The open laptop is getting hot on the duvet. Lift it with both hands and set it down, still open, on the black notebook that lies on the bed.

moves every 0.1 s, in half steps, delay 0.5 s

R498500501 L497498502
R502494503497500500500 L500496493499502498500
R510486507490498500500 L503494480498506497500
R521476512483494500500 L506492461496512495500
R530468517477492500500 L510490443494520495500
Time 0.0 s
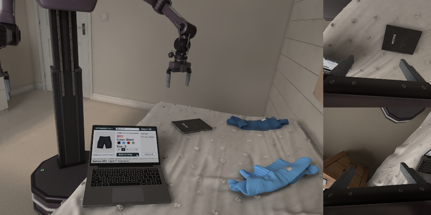C521 R359577434500600500588500548110e332532518 L527586554500600500588500548110e497483613

R537460520473490500500 L512488429491524492500
R544456519470486503500 L513484418492528489500
R546454518468482504500 L512482416492530489500
R545454516468482504500 L512480416492530489500
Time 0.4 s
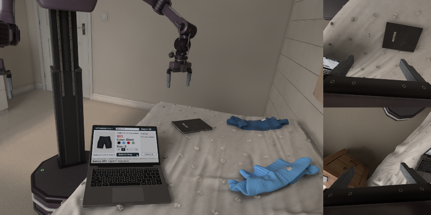C521 R361575435500600495587503549110e330532519 L528585551501600499589499545110e497484612

R544454515470480503500 L510480420492530486500
R542454513471478504500 L508478424492530486500
R542456513472476506500 L507478430493528488500
R541458512474474505500 L507478430493528488500
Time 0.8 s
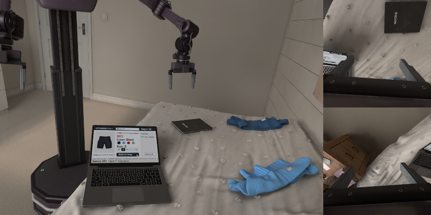C521 R371566439500596474582515555110e321531523 L531583534507599492596496527110e497490605

R540460507475474504500 L504478432495530486500
R540460507476472505500 L502476436495530486500
R539460508476470505500 L502474439493530488500
R538462507478470504500 L498474441496530488500
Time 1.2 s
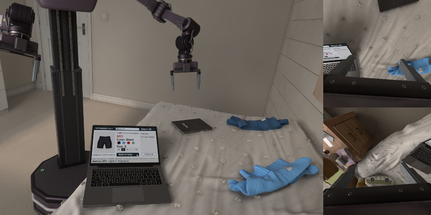C521 R381556443502588452572532562110e304524511 L534579517513598484599487505110e498494596

R536464505478470504500 L498472444496530488500
R536466505479470506500 L496472445496530488500
R534468505481470504500 L496472448496530488500
R532470506482468503500 L494472449496530488500
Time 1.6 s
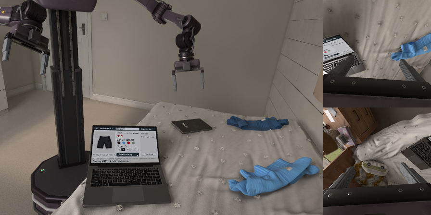C521 R390548444510577437557547567110e297511491 L536574502518596477596478483110e498495589

R531470504482468503500 L494470452496530488500
R531470504482468503500 L491470454498530487500
R530472503481466502500 L490470457498530487500
R528476501481466502500 L490470460498532487500
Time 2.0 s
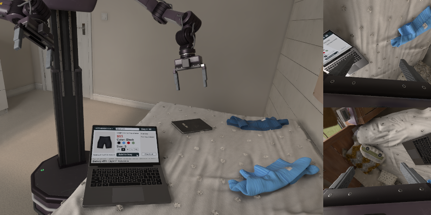C521 R398540444522567429540560569110e297497476 L536569489520593470587469462110e499495582

R526476501484468502500 L488468461496532488500
R526476501484466502500 L487468462497530490500
R526476501484466499500 L486468465499530488500
R524476499484466499500 L485468466499530488500
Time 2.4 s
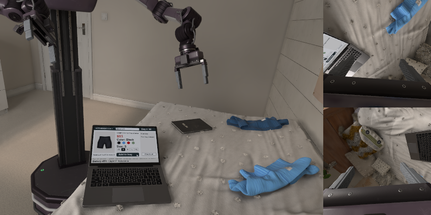C521 R405534444538558428521571568110e297487469 L535563478521591464573460444110e499494577

R522478496484466499500 L483468468499530488500
R522480496484466499500 L483466470499532488500
R522478496486466498500 L482466473500532490500
R519478496486466498500 L484466475500530490500
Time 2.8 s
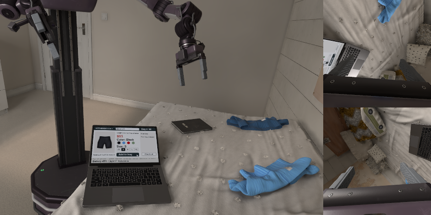C521 R411528444556549433503579561110e295482469 L533556469520588457554454430110e500492573

R519480496485466496500 L482466476500530490500
R518482494486466495500 L479466478500532490500
R519480496486466495500 L479464478498532491500
R516480495486466495500 L478464481498530491500
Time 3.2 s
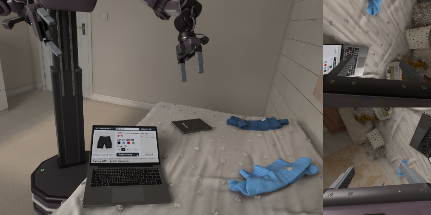C521 R417524443572542444489586550110e291478470 L530549462517586452531450420110e501490569

R516484495486466495500 L478466484500530490500
R515484494487466492500 L478464484500532490500
R514482495487466492500 L476464485501532492500
R514484495487466492500 L475464486501532492500
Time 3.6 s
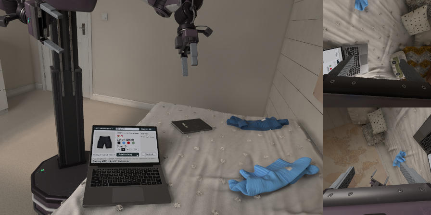C521 R422520441585534461480591537110e288474471 L526542456511585449507448415110e501487565

R514484495487466492500 L474462489501532492500
R511484494487466492500 L474462492500532493500
R510484493488468491500 L475464494501530494500
R508488494490472493500 L476468495501526494500
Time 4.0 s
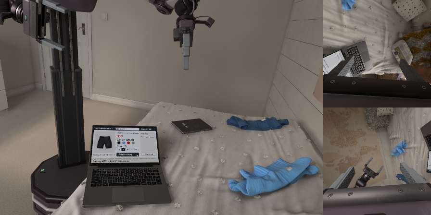C521 R426516440594527481477595522110e289473470 L522535452505585447483449416110e502483562

R505490496492476493500e530498480 L480474497501522494500
R503492498494482495500 L484482499500516497500
R503494500496490498500 L490488500500510497500
hold
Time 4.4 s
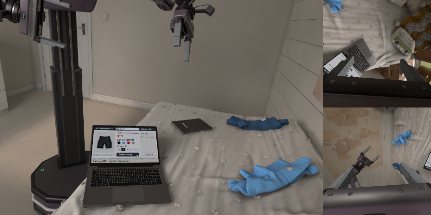C521 R429513438598521503479598506110e293473467 L517527449497585448460451423110e502479558

L498496504500500500500
R497498502
hold
hold
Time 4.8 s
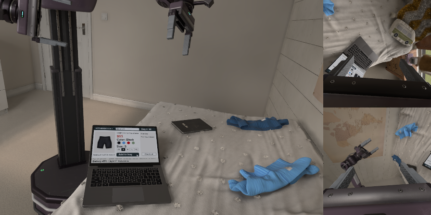C521 R430511437597517518483599498110e298473464 L513522448492586449448453429110e502476555

hold
R500498503 L497498502
hold
R498498504 L496498505
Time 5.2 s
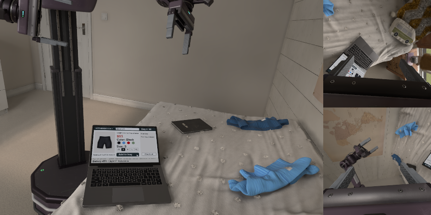C521 R430511437597517519483599498110e298473463 L513522448492586449447453429110e502475554

hold
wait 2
R498504501e508508497 L500504503e497504492
R498514501e508518497 L498514501e497514492
R500524503e508530497 L498526501e497524492
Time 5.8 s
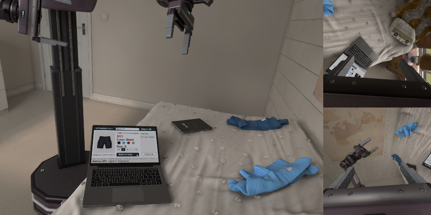C521 R430511437597517519483599498110e298473463 L513522448492586449447453429110e502475554

R500534503e508538497 L497534502e497532492
R500542503e508540497 L498540504e498538494
R498548504e508544497 L498546504e498542494
R497544502e508546497 L500544503e497542492
R498540501e506544498 L500540503e497542492
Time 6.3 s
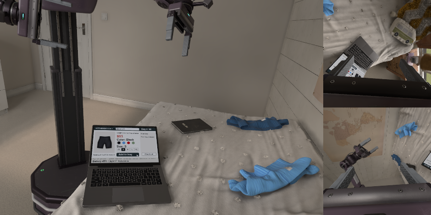C521 R430514437597517519483599498110e298474463 L513524448492586449447453429110e502477554

R500538503e508544497 L497538502e497540492
R500538503e508542497 L497538502e497540492
R498540504e508542497 L497540502e497540492
R497538502e506542498 L498538504e497538492
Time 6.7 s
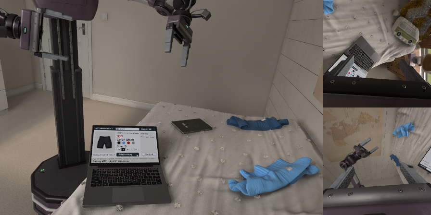C521 R430524437597517519483599498110e299483463 L513534448492586449447453429110e502485555

R498536501e506540498 L500534503e497536492
R498534501e506538495 L500532503e497534492
R500534503e506538495 L498534501e498536491
R500536503e505542496 L498536501e497540492
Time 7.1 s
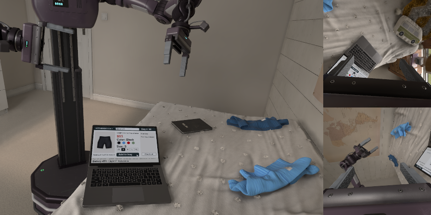C521 R430533437597517518483599498110e299492463 L513543448492586449447453429110e502494554

R500540503e506546498 L498540504e497542492
R498540501e506544498 L498542504e498540494
R498538501e506542498 L497538502e497538492
R498534504e506540498 L498534501e497536492
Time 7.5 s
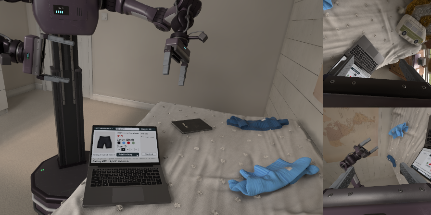C521 R430541437597517519483599498110e299500463 L513552448492586449447453429110e502503555

R498532504e505538496 L498532501e497534492
R498538501e505540496 L500536503e498538494
R498542501e508544497 L498542504e498542494
R500540503e506544498 L498542504e497542492
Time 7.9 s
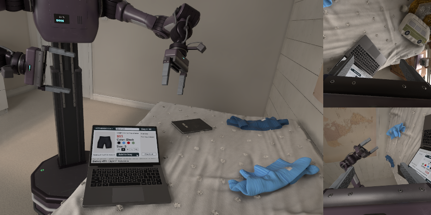C521 R430550437597517519483599498110e299509463 L513561448492586449447453429110e502512555

R500534503e506542498 L498536501e497538492
R500526503e503538498 L498526501e498534491
R498518501e503528498 L498516501e498526491
L498506504
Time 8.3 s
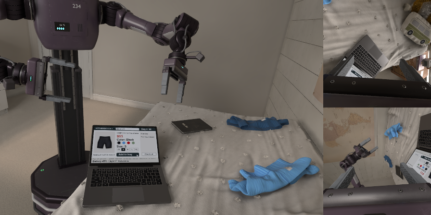C521 R430559437597517518483599498110e299518463 L513569448492586449447453429110e502520554

R498500501
hold
hold
hold
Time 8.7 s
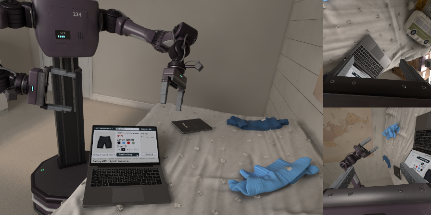C521 R430566437597517519483599498110e299526463 L513576448492586449447453429110e502529554

L498502501
R498506501e506510498 L498508501e497508492
R498516501e506522498 L498516504e498518494
R500528503e506532498 L498526504e498528494
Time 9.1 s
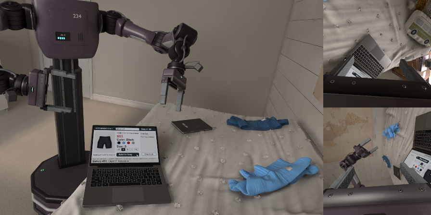C521 R430566437597517518483599498110e298528463 L513577448492586449447453429110e502530554

R500536503e506538498 L498536501e498536494
R498544501e506544498 L498544501e497542492
R498548501e508546497 L498548501e496544495
R500546503e508544497 L500546503e496542495
R500538503e506540498 L500538503e498538494
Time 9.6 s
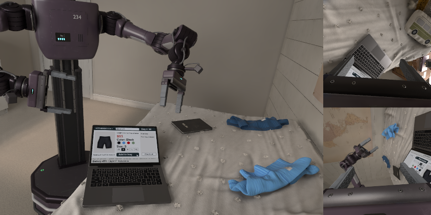C521 R430568437597517519483599498110e299530463 L513579448492586449447453429110e502532554

R500536503e505540496 L500536503e498536494
R497538502e505542496 L498538501e498540494
R497540502e504546499 L497540502e498542494
R498538501e506544498 L497538502e498540494
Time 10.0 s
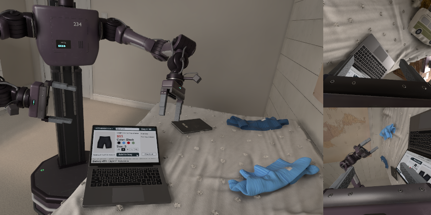C521 R430578437597517518483599498110e299539463 L513588448492586449447453429110e502541554

R500540503e506542498 L500538503e498540494
R500538503e505542496 L500538503e497540492
R500538503e506544498 L498540501e498540494
R498540501e506544498 L498540501e498542494
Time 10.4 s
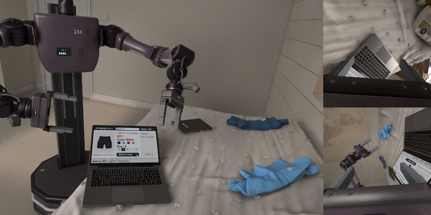C521 R430587437597517519483599498110e299547463 L513598448492586449447453429110e502550554

R498542501e506544498 L500540503e498542494
R498540501e506542498 L498540504e498542494
R500538503e506542498 L498538501e498540494
R500538503e506544498 L498538501e498540494
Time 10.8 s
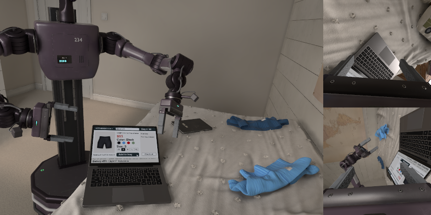C521 R430596437597517519483599498110e299556463 L513607448492586449447453429110e502559554

R498538501e506544498 L498538501e498540494
R498540501e506542498 L498540501e498540494
R498536501e505542496 L498538501e498540494
R500534500e503542498 L500534503e498540494
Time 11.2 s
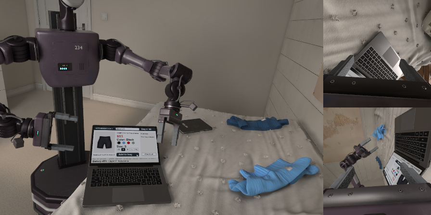C521 R430605437597517519483599498110e299566463 L513616448492586449447453429110e502568554

R498530501e503540498 L500530503e498538494
R500522503e503532498 L500522503e498528494
R500512503 L498510501e498514494
R498502501
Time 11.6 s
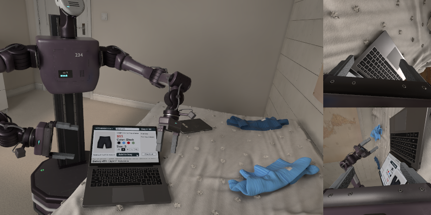C521 R430614437597517519483599498110e299575463 L513625448492586449447453429110e502577554

hold
hold
hold
R510520503499500498500 L496520495
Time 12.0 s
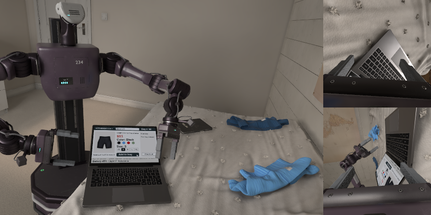C521 R430621437597517519483599498110e299583463 L513632448492586449447453429110e502585554

R520538503 L493540488
R524548505 L492550483
R524546505 L490546483
R522540506 L486536485
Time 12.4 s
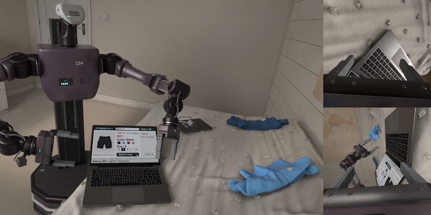C521 R430621437597517518483599498110e298583463 L513632448492586449447453429110e502585554

R520530507 L487526490
R516518508 L487518492
R514510505 L486510495
R515502504500500497500 L483502498498500501500
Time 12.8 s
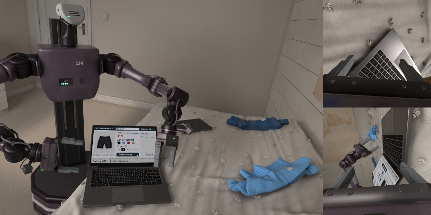C521 R434629437597517519484599497110e303587462 L512640445492586449447453429110e500587552

R516498505501500494500 L480498497498500504500
R515496506502500493500 L480496497499498506500
R520490510501498492500 L474496495499498508500
R524486512500498487500 L468496494498500511500
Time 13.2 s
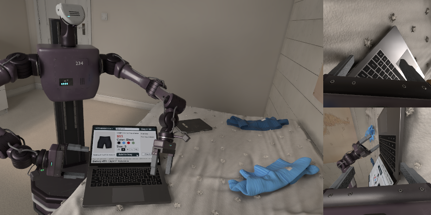C521 R438635439597516519484599497110e308591461 L509646442492586449447453429110e499590550

R528482514501498484500 L462494493
R529478516 L461488492
R529470516 L463484490497500512500
R529460516 L463474490
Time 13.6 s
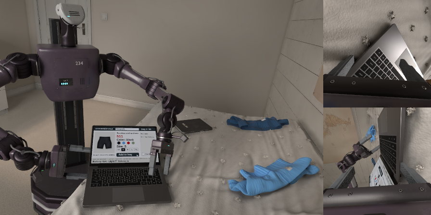C521 R440636439597514518486599499110e309592461 L507646442492586449448453429110e498591550

R530452517500498483500 L464464489
R528446517 L464458489
R529444516 L463458490
R529454516 L464468492
